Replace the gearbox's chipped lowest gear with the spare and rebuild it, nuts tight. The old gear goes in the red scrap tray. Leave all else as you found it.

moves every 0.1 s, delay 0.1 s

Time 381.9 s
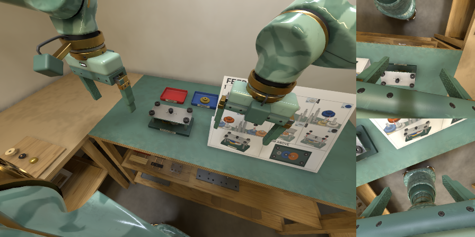C547 R539565299501600499590499457110e598505258 L456553317500600499410501543110e391484287 E525547

hold
Le504494496
Le510484489
R500499499 L500499499e515477483
Le518476482
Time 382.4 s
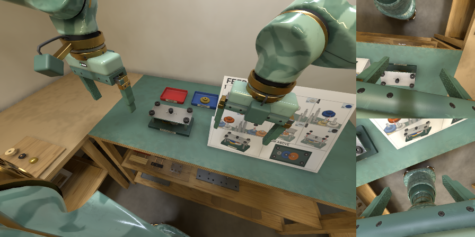C547 R539565299501600499590499457110e598505258 L456553317500600499410501543110e394481284 E525547

Le518480484
hold
hold
hold
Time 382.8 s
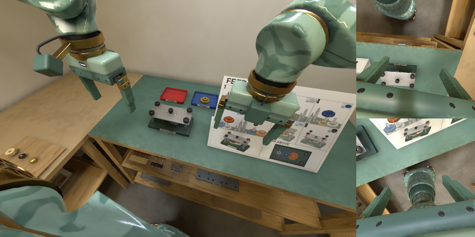C547 R539565299501600499590499457110e597505258 L456553317500600499410501543110e400473278 E525547

hold
hold
B500500498
B502498490
B505495478
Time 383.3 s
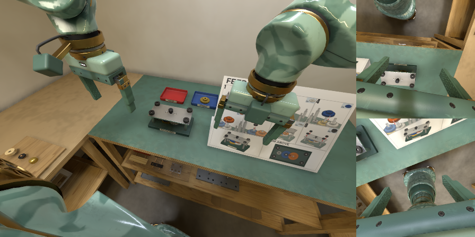C547 R539564299501600499590499457110e598505258 L456553317500600499410501543110e401473279 E525547

B507492464
L502499500 B509489450
R501500499 B511486440
B512485433
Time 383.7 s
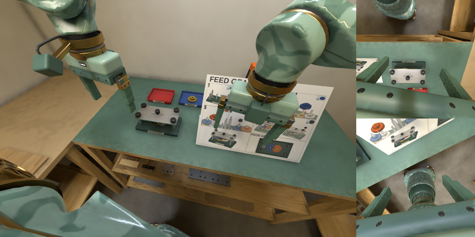C547 R539565299501600499590499457110e598505258 L456553317501600499410501543110e400473278 E525547

B513484429
B514483426
B513484428
B512485433
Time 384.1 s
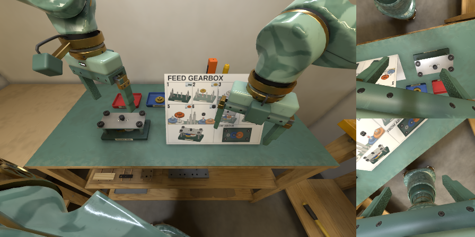C547 R539565299501600499590499457110e598505258 L456553317500600499410501543110e400473278 E525547

B511486440
B510489449
B507492461
B505494475
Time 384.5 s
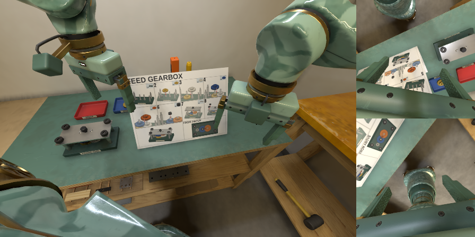C547 R539565299500600499590499457110e598505257 L456553317500600499410500543110e400473279 E525547

B502497489
hold
hold
hold
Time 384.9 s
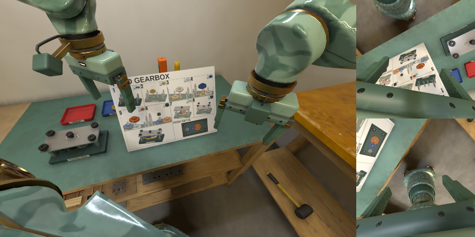C547 R539565299500600499590499457110e597505258 L456553317500600499410501543110e399473278 E525547

hold
hold
hold
hold
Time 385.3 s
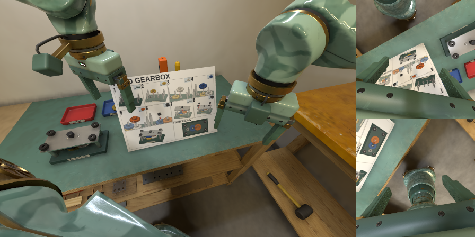C547 R539565299501600499590499457110e597505258 L456553317500600499410501543110e400473278 E525547

E507498
E529493
E562486
E593479
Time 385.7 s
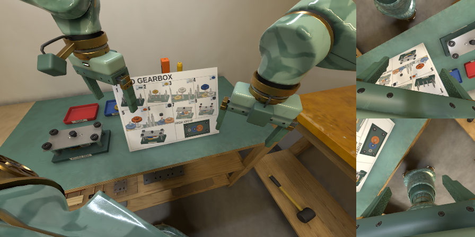C546 R543565296501600499587499451110e599506252 L462553319500600499413501549110e403473284 E529546

E610475
E609475
E588480
E554488
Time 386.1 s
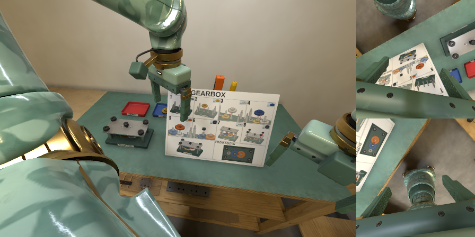C540 R567567268500600499557499418110e598508204 L504555324500600499443501582110e436476318 E554540

hold
hold
hold
hold
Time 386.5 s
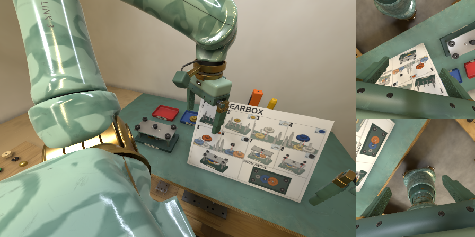C538 R572568258500600499546499411110e594508191 L516556322500600499454501589110e448476325 E562539

hold
hold
L489506506500514500494e485522520
L477513514501529500486e470542533
L467518521501539500500e461554532
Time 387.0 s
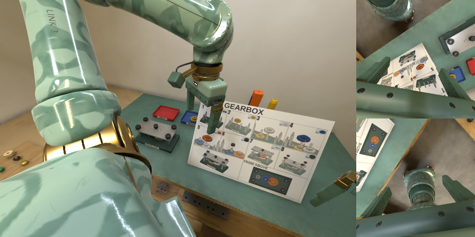C538 R572568258500600499546499411110e594508190 L512558325500600500473500596096e441485333 E562539

L462520524501546501491e457561525
L462522523501548501500e458559514
L463522522500548501492e461546499
L462522522501549502500
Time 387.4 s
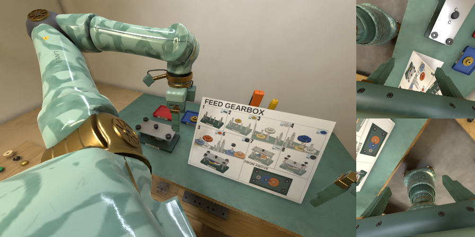C538 R572568258500600499546499411110e594508190 L496568336501600499542500591079e423510339 E562539

L460522523501550502491
L460522523501550501500
L460522524501549501491e469522475
L460522524500549501500e474525477
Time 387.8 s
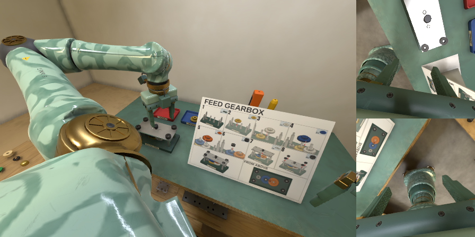C538 R572568258500600499546499411110e594508190 L482576345501600500588499547061e412516332 E562539

L460522524500550501492e478526478
L459522524501550501500e480527478
L459522523501550501491e484529480
L460522523500550501500e486532482
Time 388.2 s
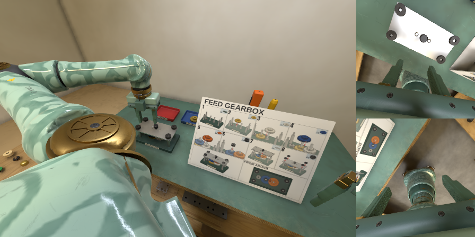C538 R572568258500600499546499411110e594508190 L465586356501600500597499474044e402528322 E562539

L461522523500549501494e490533484
L465520521500543501500e494529488
L471517517500535501500e497527491
L482510509500522500500e498517493
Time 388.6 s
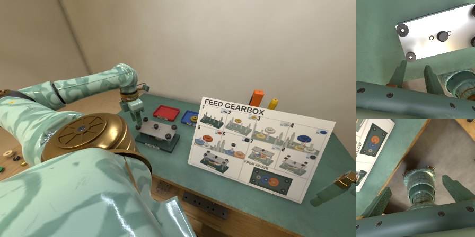C538 R572568258500600499546499411110e594508190 L449596366500600499554500416038e398544315 E562539

hold
hold
hold
L499500500
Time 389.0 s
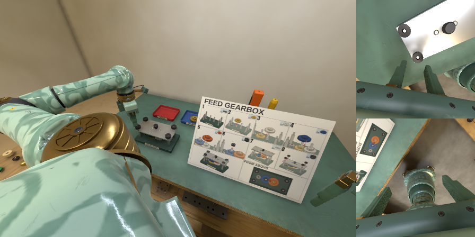C538 R572567258500600499546499411110e594508190 L447596367500600500548499412038e397545314 E562539

hold
L502503501
L508511502
L509518502
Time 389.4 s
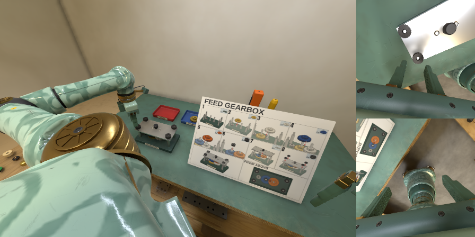C538 R572567258500600499546499411110e594508190 L448597367500600500548500412038e398545315 E562539

L505520501501500500500
L502516500
L500507499
hold
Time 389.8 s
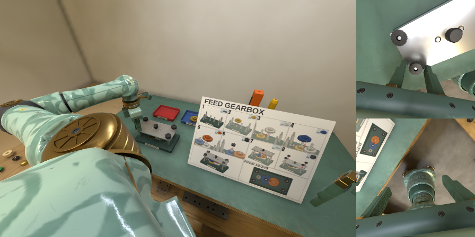C538 R572567258500600499546499411110e594508190 L450605368500600500548500412038e399548316 E562539

hold
L500500500500500500462
hold
hold
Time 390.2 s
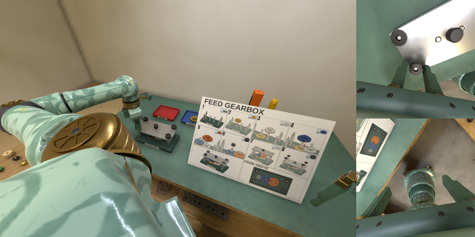C538 R572567258500600499546499411110e594508190 L450605368500600500548500412025e399548316 E562539

L500499500
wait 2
L499499500500475500500e500496501
L499499500500450500500
L499499500500441500500e499484502
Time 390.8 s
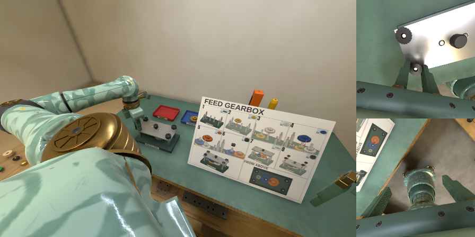C538 R572567258500600499546499411110e594508190 L450605368500600500569500427025e399548316 E562539

L499499500500441500500
L499499500500440500500e500484502
L499499500500440500500
L499499500501440500500e501485502
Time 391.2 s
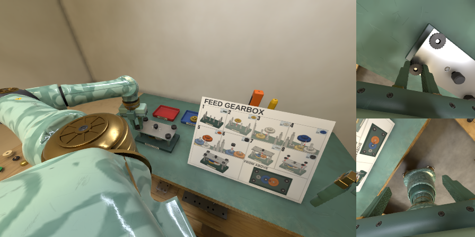C538 R572567258500600499546499411110e594508190 L450605368500600500600500509025e399540318 E562539

L499499500501441500500
L499499500500441500500e501485502
L499499500500440500500
L499499500501440500500e502485502
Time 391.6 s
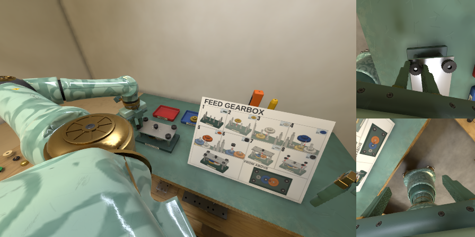C538 R572568258500600499546499411110e594508190 L450605368500600500556500583025e399534319 E562539

L498499500501440500500
L498499500501440500500e503485501
L498499500500441500500e503487502
L498499500500440500500
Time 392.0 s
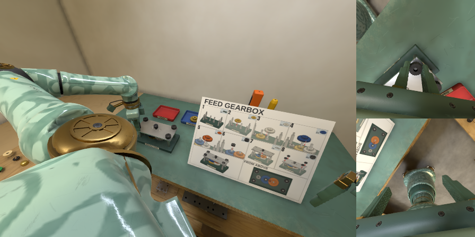C538 R572568258500600499546499411110e594508190 L450605368500600500470500595025e401527320 E562539

L498499500500440500500e505485503
L499499500500440500500
L499499500500440500500e505486502
L499498500500440500500
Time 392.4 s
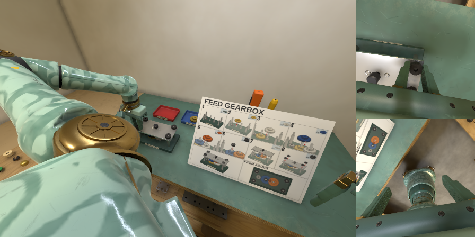C538 R572568258500600499546499411110e594508190 L450605368500600500406500535025e403520321 E562539

L498498500500441500500e506485503
L498498500500441500500
L499498500501440500500e508485503
L499498500501440500500
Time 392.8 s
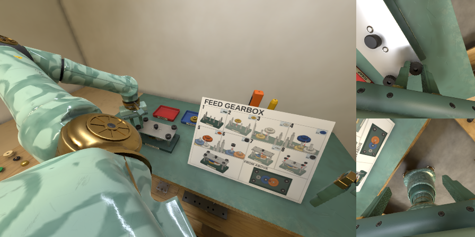C538 R572568258500600499546499411110e594508190 L450605368500600500414500449025e406514323 E562539

L499498500500441500500e509485503
L499498500500441500500
L499498500501443500500e510485503
L499498500501460500500
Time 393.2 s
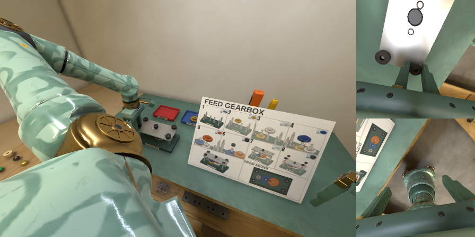C538 R572568258500600499546499411110e594508190 L450605368500600500486500401025e411507325 E562539

L499498500501479500510
L499498500501491500500
hold
L500500500500500500500
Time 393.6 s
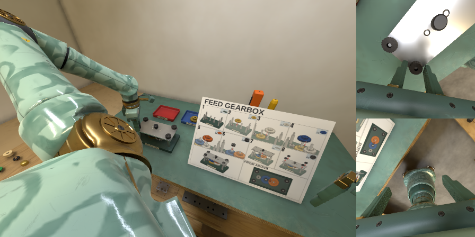C538 R572568258500600499546499411110e594508190 L450605368500600500516500401035e413504325 E562539

hold
hold
hold
L499499499500525500500e493508497
L499500499500550500500
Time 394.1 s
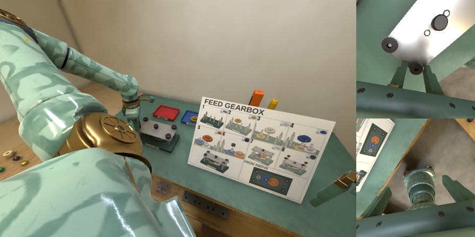C538 R572568258500600499546499411110e594508190 L450605368500600500511500401035e412506325 E562539

L499500499500559500500e488517495
L500500500500560501500
L500500500500560501500e491516497
L500500500499559501500
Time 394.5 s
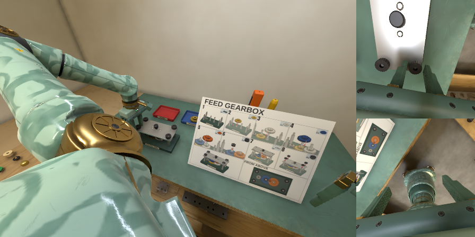C538 R572568258500600499546499411110e594508190 L450605368500600500430500428035e407512323 E562539

L500499500499559500500e492516496
L500499499500560500500
L500500499500560500500e492516496
L499500500500559501500
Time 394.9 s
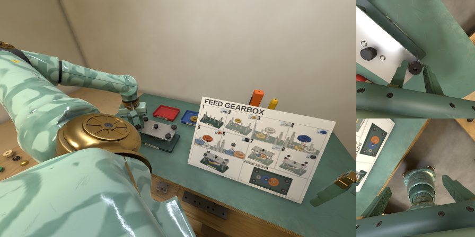C538 R572567258500600499546499411110e594508190 L450605368500600500400500499035e404517322 E562539

L499500500500559500500e495515497
L500500500499560500500e494516496
L500499500500560501500
L500499499500559501500e496515498
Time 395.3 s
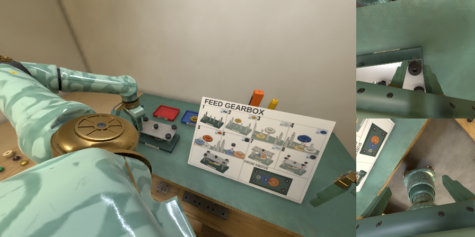C538 R572568258500600499546499411110e594508190 L450605368500600500437500578035e402524320 E562539

L500500499500559500500
L500500500500559500500e496516496
L499500500500559501500
L500499500500560501500e497516497
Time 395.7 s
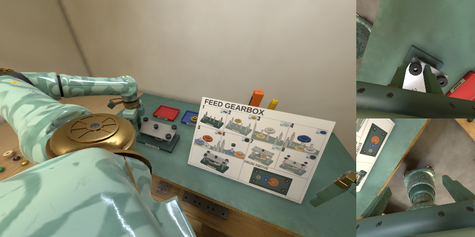C538 R572568258500600499546499411110e594508190 L450605368500600500521500598035e400530319 E562539

L500499500500560500500
L500500499500556500500e498516497
L500500499500541500500
L500500500500524500465
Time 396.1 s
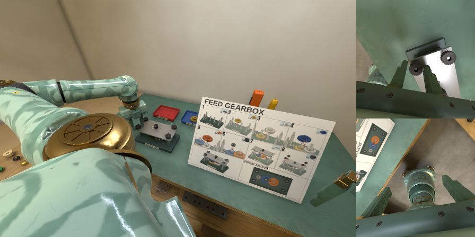C538 R572568258500600499546499411110e594508190 L450605368500600500589500546035e399537318 E562539

L500500500500511500500
hold
hold
L499500500500495500500
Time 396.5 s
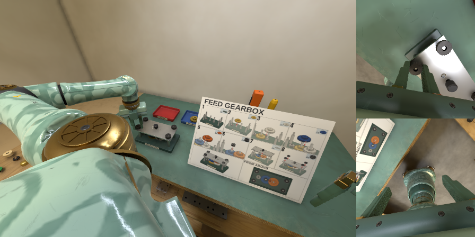C538 R572568258500600499546499411110e594508190 L450605368500600500597500524026e399538318 E562539

L499499500500474500500e501494502
L499499500500453500500e501489502
L499499500500443500500
L499499500500440500500e502485502
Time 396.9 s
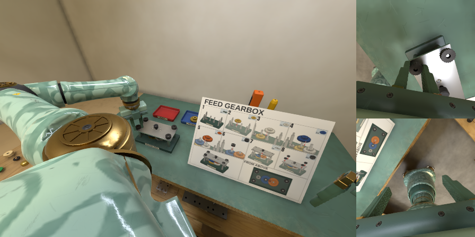C538 R572568258500600499546499411110e594508190 L450605368500600500582500558026e399536318 E562539

L499499500500440500500
L499499500500440500500e503486503
L499499500500440500500
L499499500500440500500e503485502
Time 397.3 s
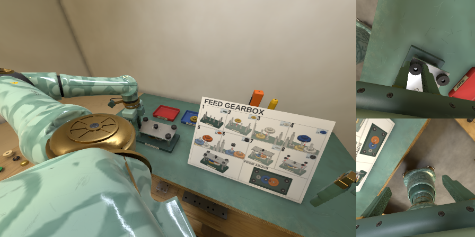C538 R572568258500600499546499411110e594508190 L450605368500600500506500600026e400529319 E562539

L499499500501440500500
L499499500501441500500e504485502
L499499500501440500500
L499499500500440500500e505485503
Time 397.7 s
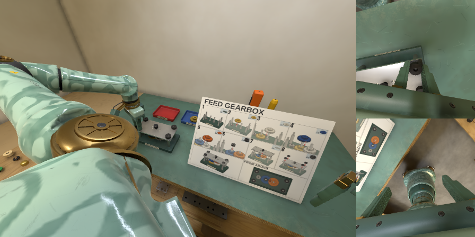C538 R572568258500600499546499411110e594508190 L450605368500600500425500567026e402523321 E562539

L499499500500441500500
L499499500500441500500e507485503
L498499500500440500500
L498499500501440500500e507485502
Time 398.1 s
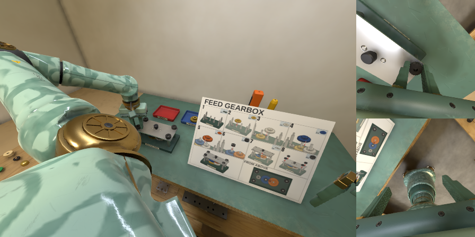C538 R572568258500600499546499411110e594508190 L450605368500600500401500484026e405516322 E562539

L498499500501440500500
L499499500500440500500e509485504
L498499500500440500500
L498499500501443500500e510485503
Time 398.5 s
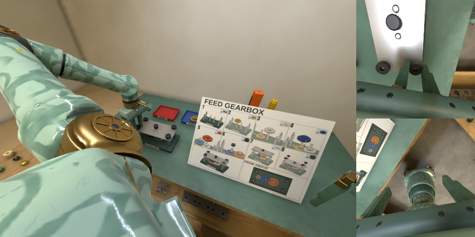C538 R572568258500600499546499411110e594508190 L450605368500600500452500412026e409509324 E562539

L498499500501459500500
L498499500500476500510
L498499500500489500500
hold
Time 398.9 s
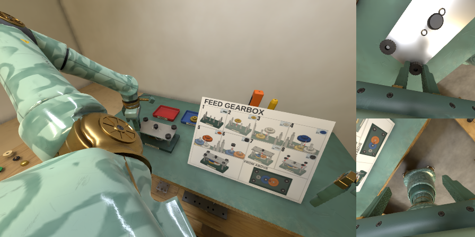C538 R572568258500600499546499411110e594508190 L450605368500600499515499401036e413504325 E562539

hold
hold
hold
L500499500500525500500e494507498
L500499500500550500500
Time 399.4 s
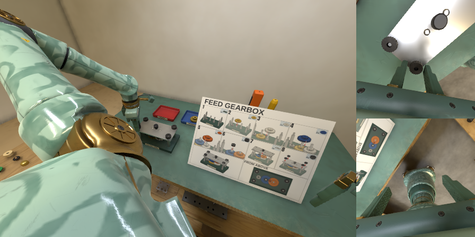C538 R572568258500600499546499411110e594508190 L450605368500600500515500401036e413504325 E562539

L500500500500559500500e488516495
L500500499500559500500
L500500499500559501500e490518496
L500500500500559501500
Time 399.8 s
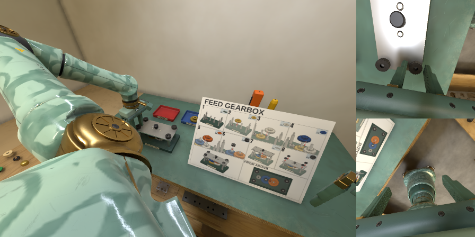C538 R572568258500600499546499411110e594508190 L450605368500600500439500421036e408510323 E562539

L500500500500560500500e492516496
L500499500500560500500
L500499499500559500500e494514497
L499500499499559501500e493516497
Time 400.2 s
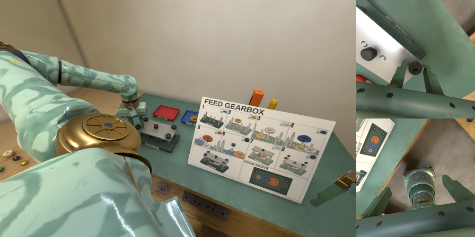C538 R572567258500600499546499411110e594508190 L450605368500600500400500499036e404517321 E562539

L499500500499559501500
L500500500500560500500e495515497
L500500500500560500500e494517496
L500499500500559500500
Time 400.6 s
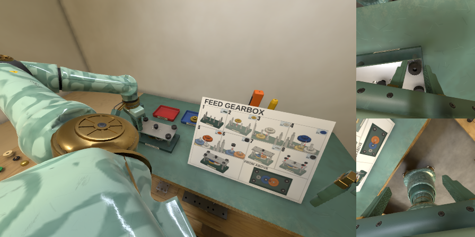C538 R572568258500600499546499411110e594508190 L450605368500600500437500578036e402524320 E562539

L500500500500559500500e497515498
L500500499500560500500
L500500499500559501500e497516497
L500499500500559501500
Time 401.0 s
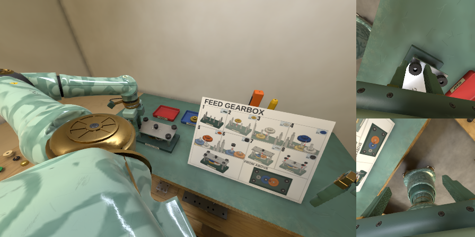C538 R572568258500600499546499411110e594508190 L450605368500600500532500595036e400532319 E562539

L500499500500560500500e498516498
L500500500500557500500
L500500500500541500500e498512497
L500500499500524500465
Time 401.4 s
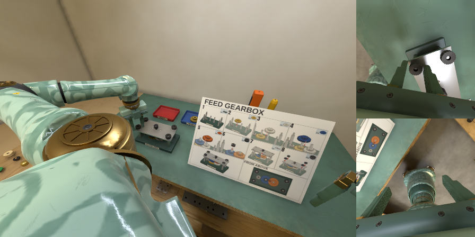C538 R572568258500600499546499411110e594508190 L450605368500600500589500545036e399537318 E562539

L500499499500511500500
L499499500
hold
L499499500500495500500
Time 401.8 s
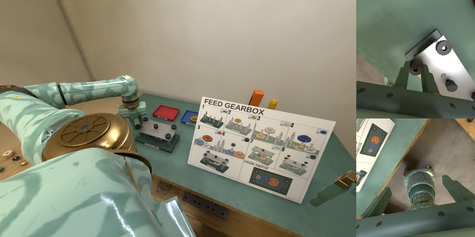C538 R572567258500600499546499411110e594508190 L450605368500600500597500524025e399539318 E562539

L499499500500474500500e500494501
L499499500500452500500
L499499500500442500500e502484503
L499499500500440500500
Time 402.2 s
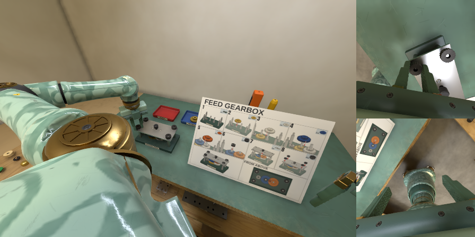C538 R572568258500600499546499411110e594508190 L450605368500600500582500558025e399536318 E562539

L499499500500440500500e502485502
L499499500500440500500
L499499500501440500500e503486502
L499499500501440500500
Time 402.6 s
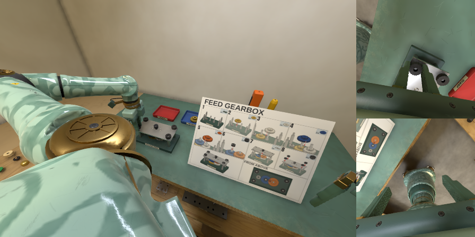C538 R572568258500600499546499411110e594508190 L450605368500600500506500600025e400529320 E562539

L499499500500441500500e504485502
L499499500500441500500
L499499500501440500500e505485503
L499499500501440500500
